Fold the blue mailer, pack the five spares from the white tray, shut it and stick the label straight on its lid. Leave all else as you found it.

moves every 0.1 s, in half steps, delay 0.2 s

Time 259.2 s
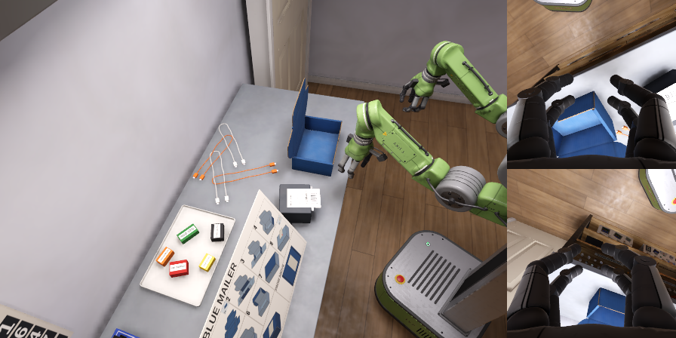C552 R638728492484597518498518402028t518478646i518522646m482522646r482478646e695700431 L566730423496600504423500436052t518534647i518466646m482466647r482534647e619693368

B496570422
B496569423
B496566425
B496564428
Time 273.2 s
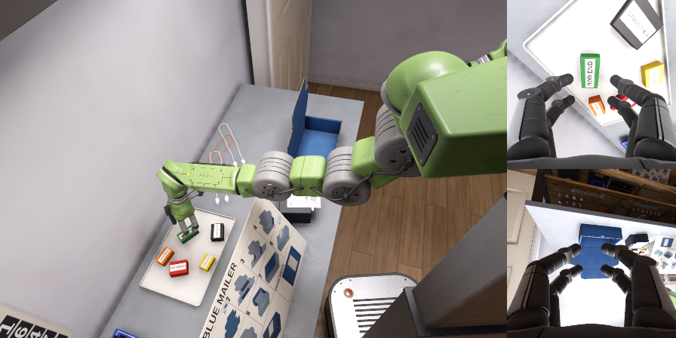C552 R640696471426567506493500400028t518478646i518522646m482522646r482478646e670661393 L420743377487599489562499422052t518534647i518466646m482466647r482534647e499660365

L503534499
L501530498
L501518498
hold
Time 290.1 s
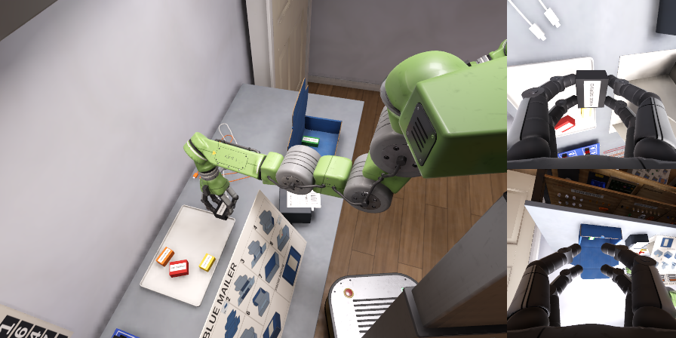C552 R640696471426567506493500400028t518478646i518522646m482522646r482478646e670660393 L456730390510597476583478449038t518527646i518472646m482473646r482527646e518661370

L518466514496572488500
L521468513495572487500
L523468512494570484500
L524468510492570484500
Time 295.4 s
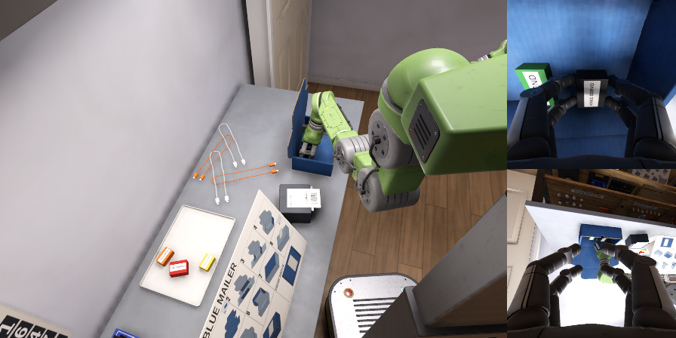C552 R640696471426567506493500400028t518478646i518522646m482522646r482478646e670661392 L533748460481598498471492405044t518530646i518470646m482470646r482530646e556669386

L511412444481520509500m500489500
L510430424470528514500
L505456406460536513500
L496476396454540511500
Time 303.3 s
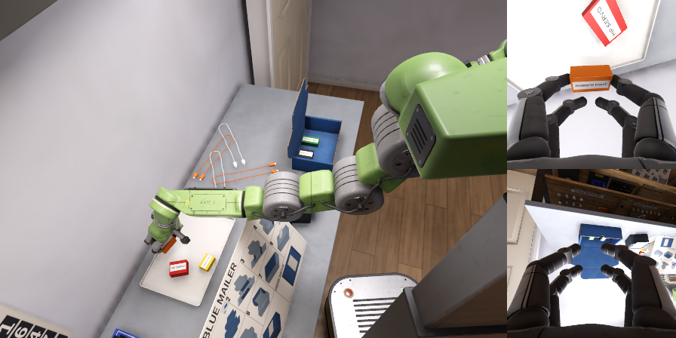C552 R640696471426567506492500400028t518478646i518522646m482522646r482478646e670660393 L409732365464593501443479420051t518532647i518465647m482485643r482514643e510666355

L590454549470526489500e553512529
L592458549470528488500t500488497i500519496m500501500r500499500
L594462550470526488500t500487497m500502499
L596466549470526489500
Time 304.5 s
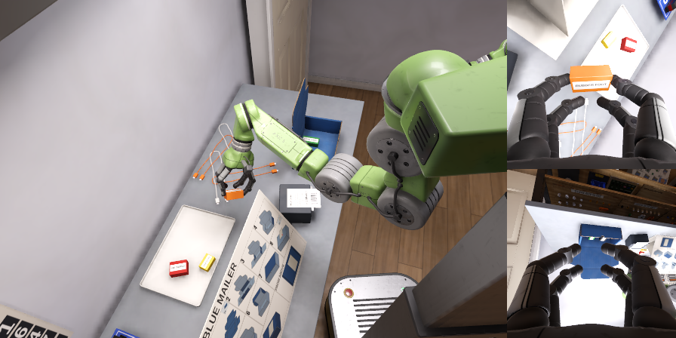C552 R640696471426567506493500400028t518478646i518522646m482522646r482478646e670660392 L470711396470587461411460479051t518532647i518465647m482483644r482517644e544667366

L606512538491498505500t500489498i500517497r500501500
L606518536497494507500t500487497i500521495m500503499r500497499
L606524538502490512500t500486497
L602528536506484516500m500504499r500496499
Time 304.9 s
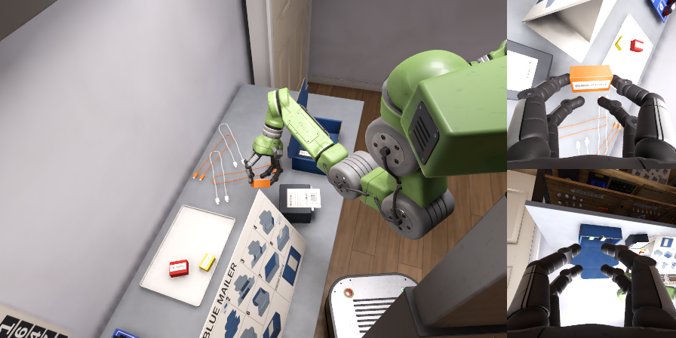C552 R640696471426567506493500400028t518478646i518522646m482522646r482478646e670660392 L492712404467583455412456485051t518532647i518465647m482482644r482518644e552664365

L601532538512480518500m500502500r500498500
L600536542519476521500t500487497i500520496m500500501r500501500e522500509
L595536548527470522500t500488498i500518497m500498501r500502501e521506513
L588532559536466524500t500489498i500517497m500497501r500503501e517506520
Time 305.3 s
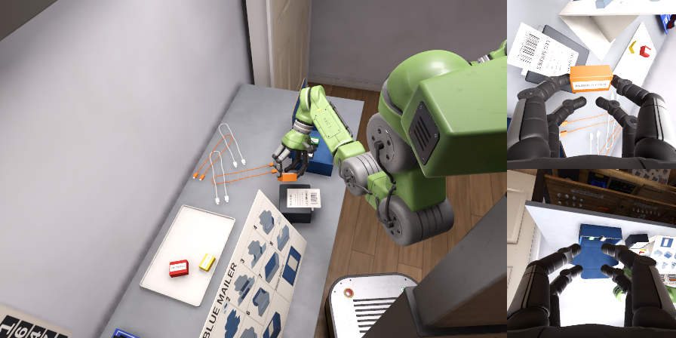C552 R641696471426567506493500400028t518478646i518522646m482522646r482478646e670660392 L514718413461581456421446472051t518532647i518465647m482486643r482514643e558663366

Re501498503 L579524570543462522500i500516497m500496501r500503501e517504527
L560512584551460519500t500490498i500516497m500496501r500503501
L541502598556462512500t500491498i500515497r500503500
L521498604556466506500t500490498r500502500
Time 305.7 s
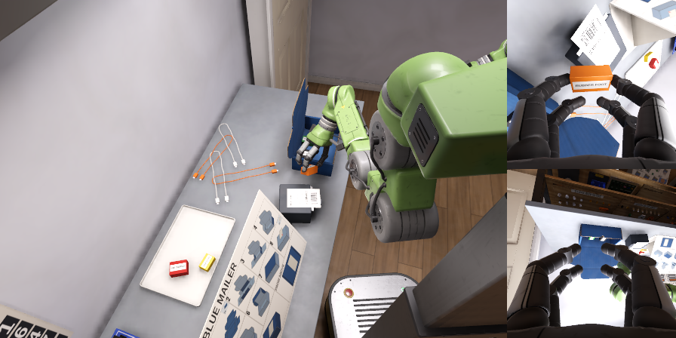C552 R641696471426567506492500400028t518478646i518522646m482522646r482478646e670660392 L531724427456584467442446440051t518532647i518465647m482482644r482517644e561664371

L506502604554468501500t500489498i500517497m500501500r500499500
L492522596547474496500t500487497i500520495m500504498r500497499
L487544583541480496500i500521495r500496499
L489562558529486497500i500520496
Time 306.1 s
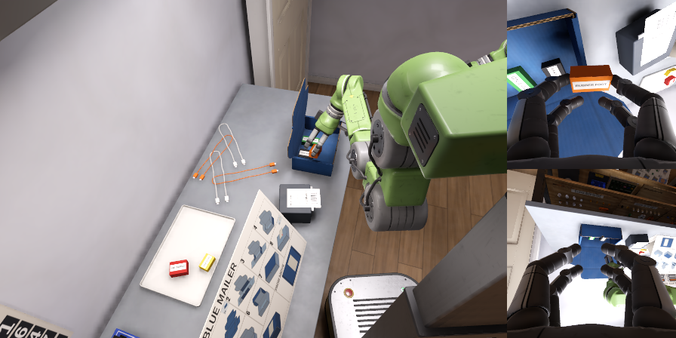C552 R641696471426567506492500400028t518478646i518522646m482522646r482478646e670660392 L535725449458590489463472412051t518532647i518465647m482481645r482518644e561665380

L492568534519494497500i500519496m500501500r500499500
L496562514510498498500
L498548504t500488497i500518496m500498501r500501500
L500526500504500500500t500489498r500502501
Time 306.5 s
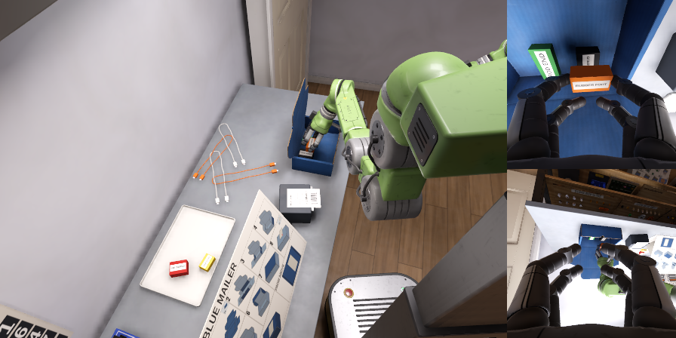C552 R641696471426567506492500400028t518478646i518522646m482522646r482478646e670660392 L533739461460592501470488405051t518532647i518465647m482484643r482515643e560670384

Li500517497m500497501
Lr500502501
hold
L499500497
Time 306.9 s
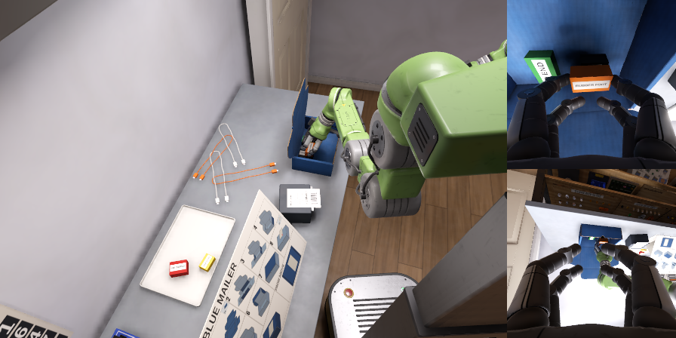C552 R641696471426567506492500400028t518478646i518522646m482522646r482478646e670660392 L533744461460592502471490405051t518532647i518465647m482482644r482517644e560671384

hold
L497500497
L497500497m500501500
L497500497
hold
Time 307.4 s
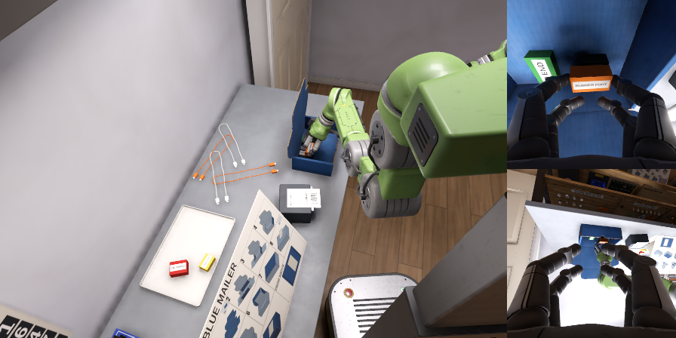C552 R641696471426567506493500400028t518478646i518522646m482522646r482478646e670660392 L533744461461592502471490405051t518532647i518465647m482481644r482518644e560671384

hold
L501502498t500490498i500515497
L501504498t500496499i500506499
Lt500501500i500499500
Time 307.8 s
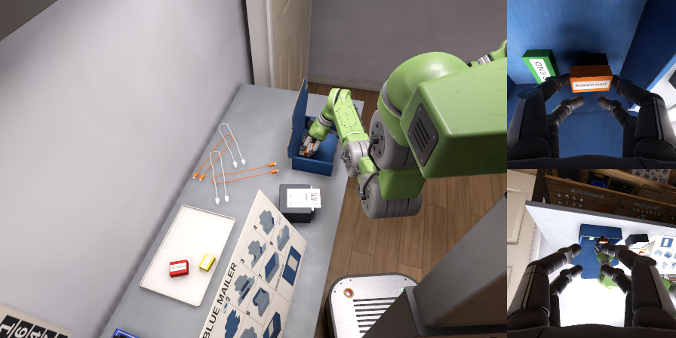C552 R641696471426567506493500400028t518478646i518522646m482522646r482478646e670660392 L532744461461592502471490405051t518532647i518465647m482482644r482518644e560671384

L499494497t500501500i500499500m500498500r500501500
L502470496t500502500i500498500m500497500r500503500
L503442493497502501500t500502500i500498500m500496500
L508418482490508502500t500504500i500496500m500494501r500506501
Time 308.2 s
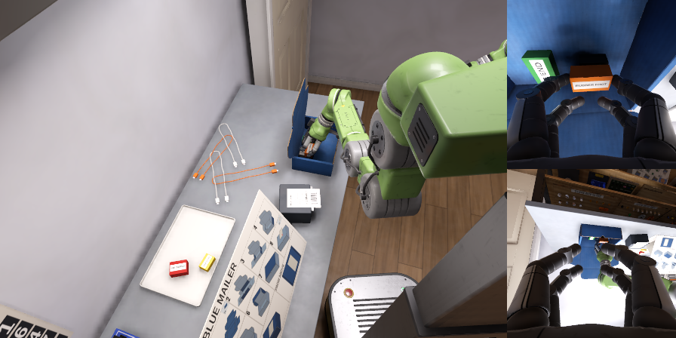C552 R641696471426567506493500400028t518478646i518522646m482522646r482478646e670660392 L533742461461592502471490405055t518534647i518463647m482481644r482519644e560671383

L514410467481512503500t500508500i500492500m500483502r500517502
L523428440468522504500t500505500i500495500m500483502r500518502
L526456418453530504500t500502499i500498499m500486501
L515484402445534501500t500499500i500502500r500508501
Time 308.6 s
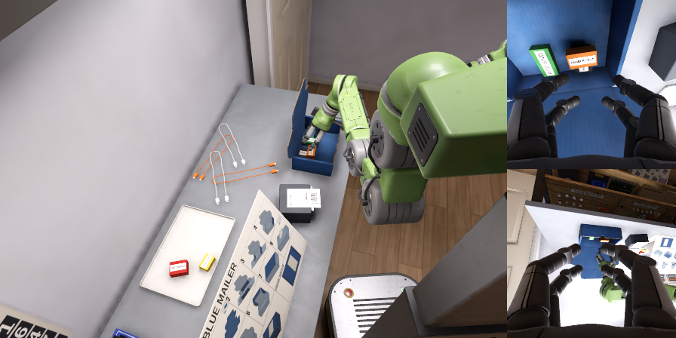C552 R641696471426567506493500400028t518478646i518522646m482522646r482478646e670660392 L536726454458591495461478410068t518541647i518457647m482468646r482532646e562665379

L498504395442536498500t500499500i500503500r500504500
L476510397445534492500m500498500
L454506403450530485500
L434494414458524482500
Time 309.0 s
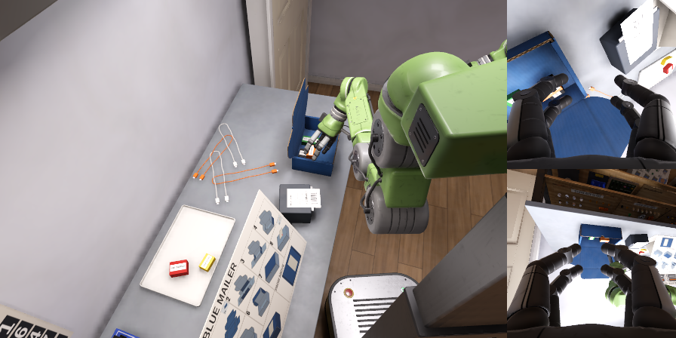C552 R641696471426567505493500400028t518478646i518522646m482522646r482478646e670660392 L536725433455585473441449438065t518540647i518459647m482461646r482540647e562663373

L420484423467520482500
L411476432474514480500
L408472440479510483500
L406470445485508485500
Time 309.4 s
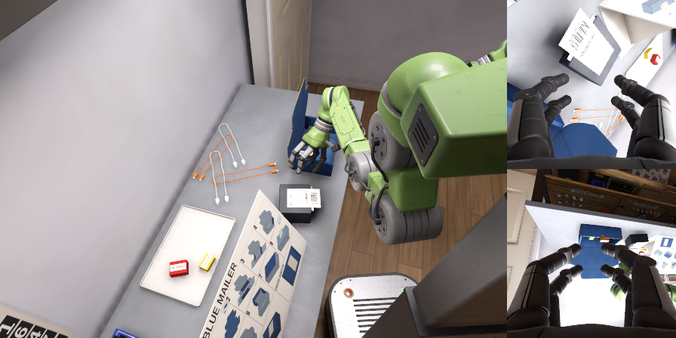C552 R641696471426567506493500400028t518478646i518522646m482522646r482478646e670660392 L520722416462583458425446461064t518540647i518460647m482460646r482540646e558663366

L404470449488506486500
L402470450491502485500
L402470450495500487500
L402472450498498490500
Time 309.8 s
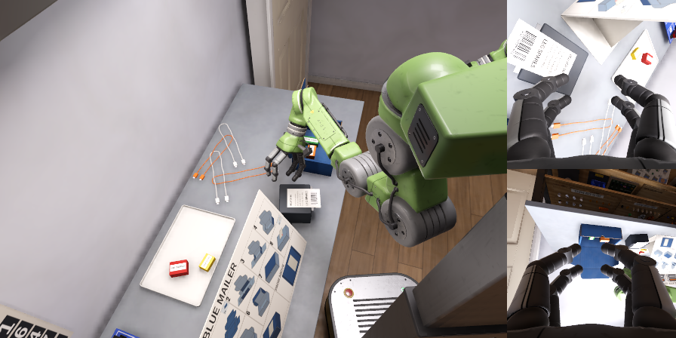C552 R641696471426567506492500400028t518478646i518522646m482522646r482478646e670660392 L500716406470583453418452469064t518540647i518460647m482460646r482540646e553663366

L400474449500494494500
L401478447504490495500
L401482446507488499500
L402490444510482502500
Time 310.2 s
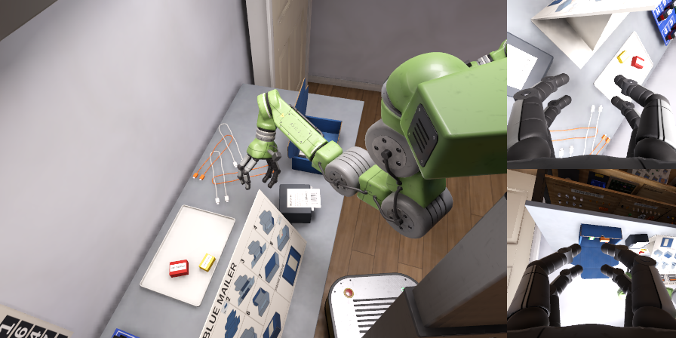C552 R640696471426567506492500400028t518478646i518522646m482522646r482478646e670660392 L480710395478585452416459465064t518540647i518460647m482460646r482540646e544662367

L404498440513476505500
L408508435518470510500
L412516431523464512500
L418526427526458515500
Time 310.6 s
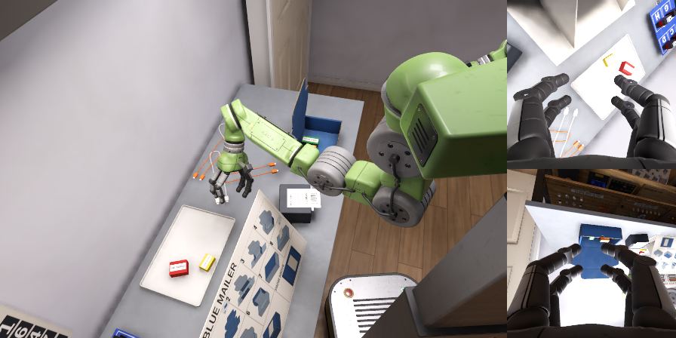C552 R640696471426567506492500400028t518478646i518522646m482522646r482478646e670660392 L459710384484589457424461447064t518540647i518460647m482460646r482540646e533662367

L423534424527454518500
L428540424527450518500
L430544425529446519500
L429546427530444517500
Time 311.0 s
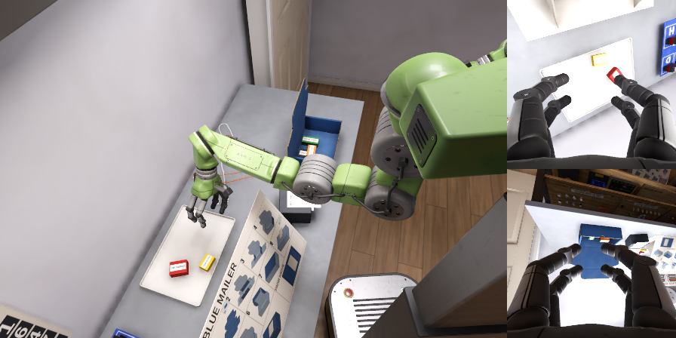C552 R640696471426567506492500400028t518478646i518522646m482522646r482478646e670660392 L443718369487595470451468419064t518540647i518460647m482460646r482540646e523663362

L429546427530444512500
L430542429528446510500
L431538432527450509500
L438530441523460507500
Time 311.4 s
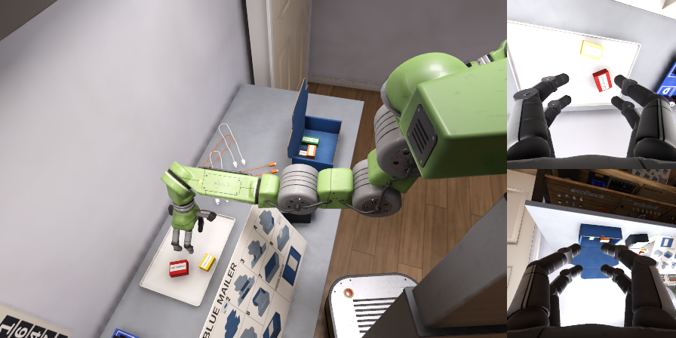C552 R640696471426567506492500400028t518478646i518522646m482522646r482478646e670660393 L427728355489598485490484402064t518540647i518460647m482460646r482540646e511662354

L448520454517468505500
L470508472509482504500
hold
hold
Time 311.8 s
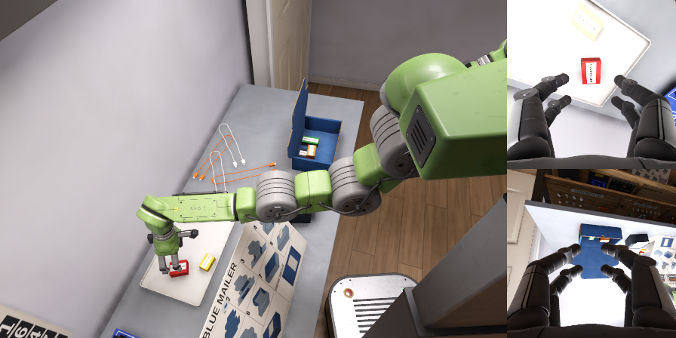C552 R640695471426567506493500400028t518478646i518522646m482522646r482478646e670660393 L416733346489599495513496401064t518540647i518460647m482460646r482540646e500657348

hold
hold
hold
hold
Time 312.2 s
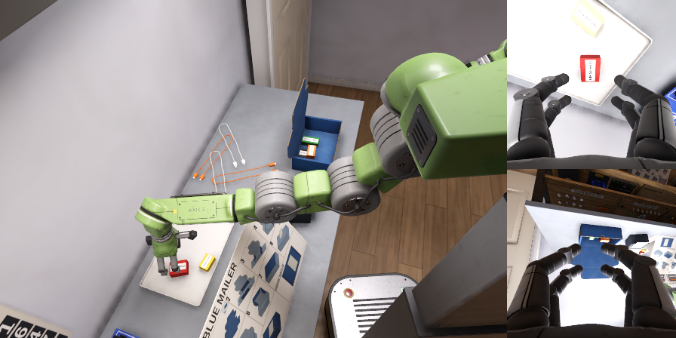C552 R640696471426567506492500400028t518478646i518522646m482522646r482478646e670660393 L417732346488599495513496401064t518540647i518460647m482460646r482540646e500658348

hold
hold
hold
L503524497t500498500i500503500m500503500r500497500
L503552497503498499500t500493499i500509499m500509499r500491499
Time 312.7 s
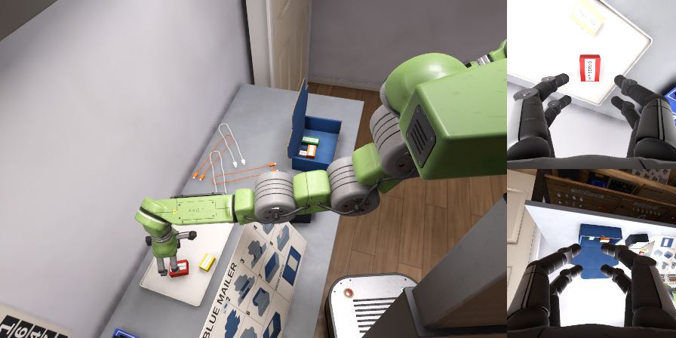C552 R640696471426567506493500400028t518478646i518522646m482522646r482478646e670660393 L416733346488599495513496401064t518540647i518460647m482460646r482540646e500658348

L505564498t500498500i500503500m500503500r500497500
L503558499i500499500m500499501r500501500
L503550497502500501500m500496501
L503540499i500498500r500502500
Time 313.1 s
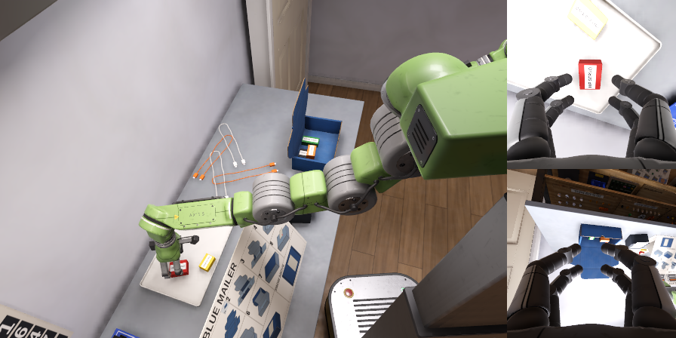C552 R640696471426567506492500400028t518478646i518522646m482522646r482478646e670660393 L417743345489599496514497401055t518536646i518465646m482465646r482535646e498660348

L503536499
L503530499
L503518499
hold
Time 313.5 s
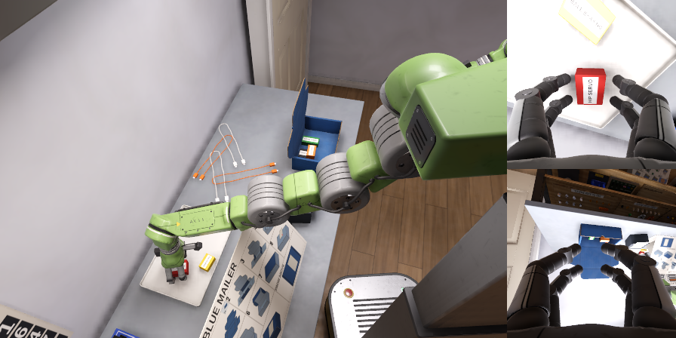C552 R640696471426567506493500400028t518478646i518522646m482522646r482478646e670660393 L417752346489599497514498401059t518537647i518462647m482462647r482538646e495660348

hold
hold
hold
hold
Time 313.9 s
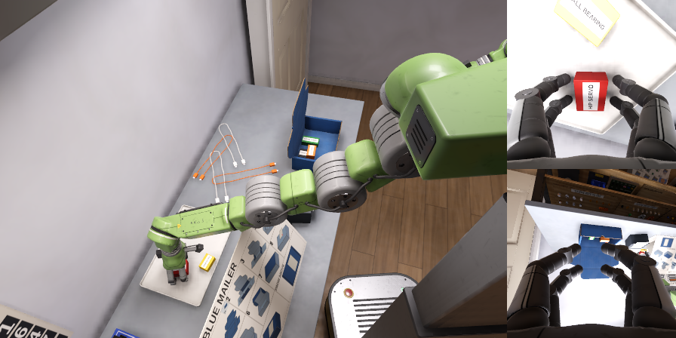C552 R640696471426567506493500400028t518478646i518522646m482522646r482478646e670660393 L417754346489599497514498401059t518537647i518462647m482462647r482538646e495660348

L503496499
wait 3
Lt500494500i500506500m500506500r500495500
Lt500489500i500511500m500511500r500489500
Lt500488500i500512500m500512500r500488500
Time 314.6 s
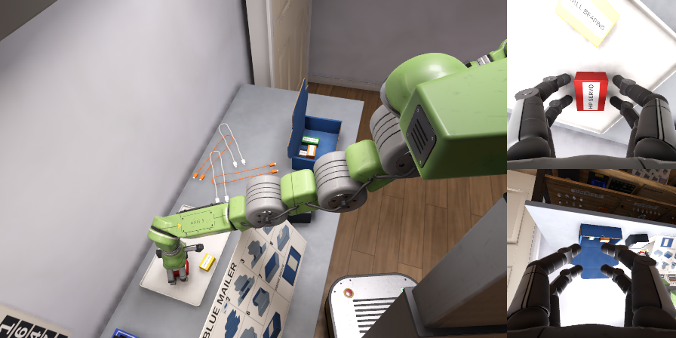C552 R640696471426567506493500400028t518478646i518522646m482522646r482478646e670660393 L417754346489599497514498401058t518537647i518463647m482463647r482537646e495661348

Li500512500m500512500r500488500
Lt500499500i500501500m500501500r500495500
Lt500495498i500506498m500506498r500495499
Lt500487496i500516495m500516495r500485495
Lt500481494i500526491m500526491r500476492
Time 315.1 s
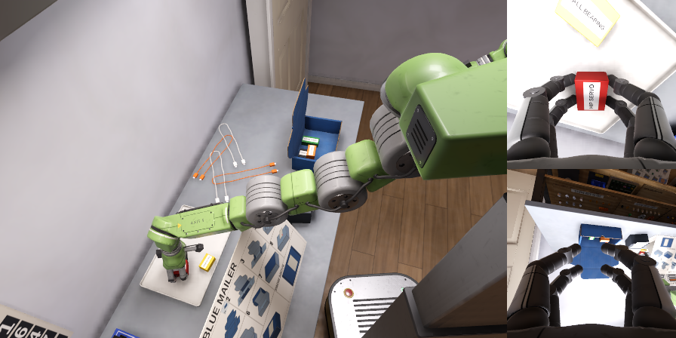C552 R640696471426567506492500400028t518478646i518522646m482522646r482478646e670660393 L417754346489599497514498401041t518528647i518471647m482471647r482528647e495660348

L504482502t500481494i500527491m500526491r500475491
L507456505r500476492
L515432517498504499500i500526491e535510510
L527420535496506498500
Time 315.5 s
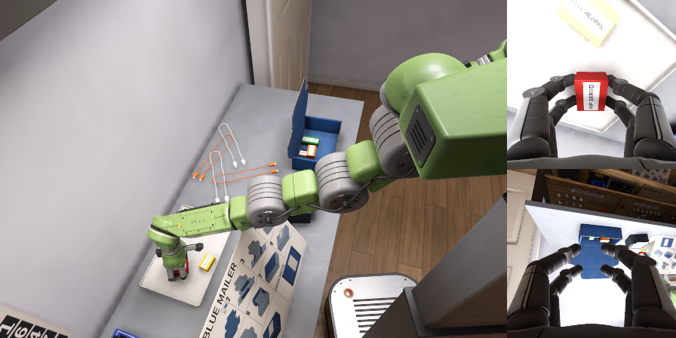C552 R640696471426567506492500400028t518478646i518522646m482522646r482478646e670660393 L417750346489599497514498401038t518526647i518472646m482472646r482527646e497661348

L526434537497506497500
L516466520
hold
hold
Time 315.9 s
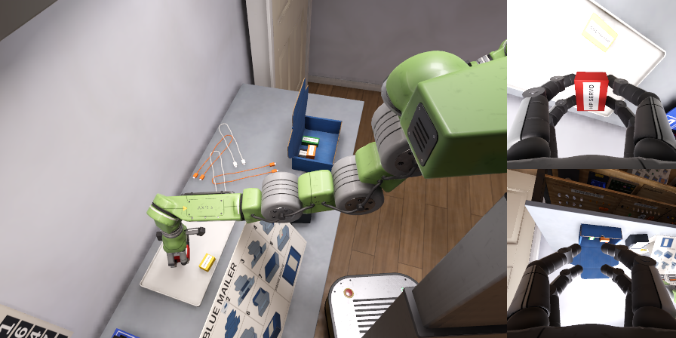C552 R641696471426567506492500400028t518478646i518522646m482522646r482478646e670660393 L422738352490599495510496401038t518526647i518472646m482473646r482527646e504662351

hold
hold
L525476532499506497500
L548456568495512496500
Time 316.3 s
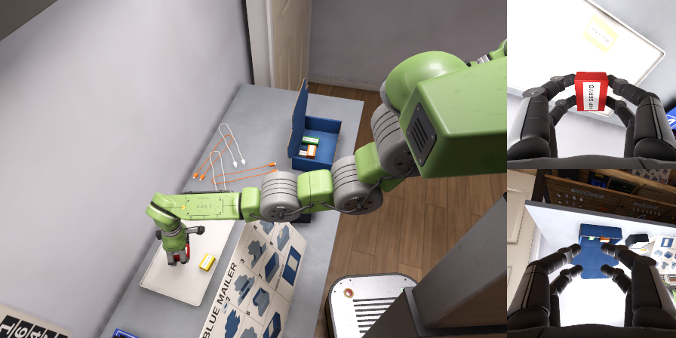C552 R640695471426567506493500400028t518478646i518522646m482522646r482478646e670660393 L421738352490599495510496401038t518526647i518472646m482473646r482527646e503662351

L558456583494514493500
L562466585493516491500
L564474585493520491500
L565478584493522491500
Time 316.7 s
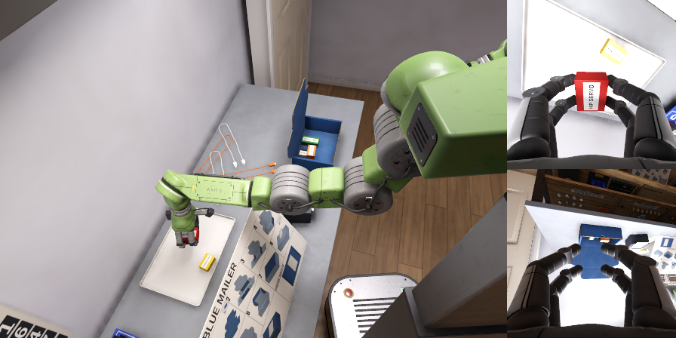C552 R641696471426567506492500400028t518478646i518522646m482522646r482478646e670660393 L432730368494599492500492400038t518526647i518472646m482473646r482527646e512662358

L568482581492526488500
L573484579493530486500
L580484573494536482500
L586482564493544482500
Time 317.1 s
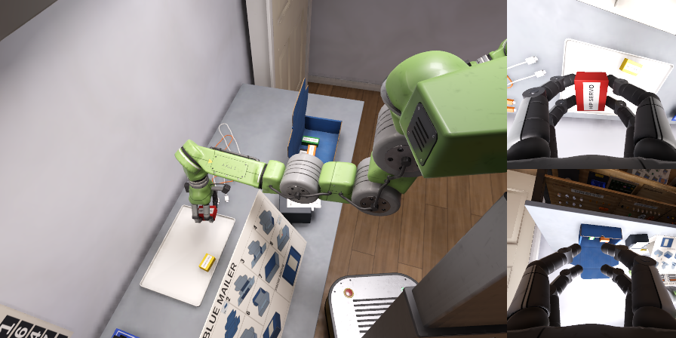C552 R640696471426567506492500400028t518478646i518522646m482522646r482478646e670660392 L446726386499599487481487403038t518526647i518472646m482473646r482527646e519662365

L593482552491550479500
L600484540491554479500
L605486529493554480500
L609490520493552482500
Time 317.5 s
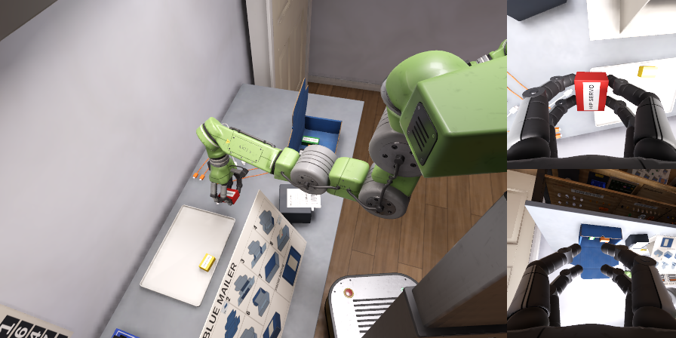C552 R640696471426567506493500400028t518478646i518522646m482522646r482478646e670660392 L466723397506598480447486416038t518526647i518472646m482473646r482527646e528661369

L610494518492544488500
L609498520492536492500e562506487
L609502524491528496500e557508487
L608504528492520499500e550506489
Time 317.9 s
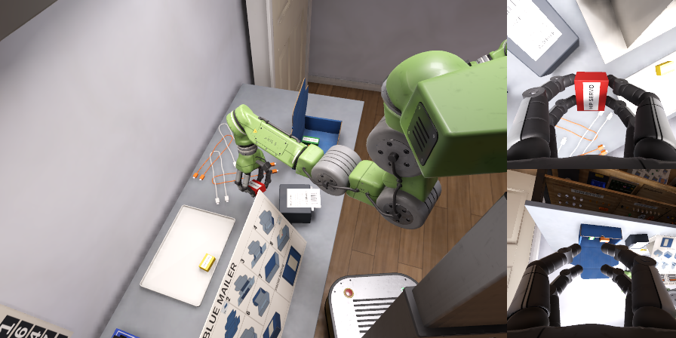C552 R640696471426567506493500400028t518478646i518522646m482522646r482478646e670660392 L488722402505596472422487439038t518526647i518472646m482473646r482527646e542661366

Re501504503 L605506533492512503500e542504492
L603506539493508506500e536506496
L601506544497502507500e530504502
L596504551501496509500e522498509
